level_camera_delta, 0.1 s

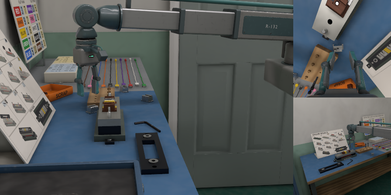R -184 290 1194, 0 100 0, -77 0 -64, 40. Base. Camera 1217, 0 25 97, 100 0 0

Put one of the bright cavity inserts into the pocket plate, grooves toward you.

R512516508500501500499 B500500500
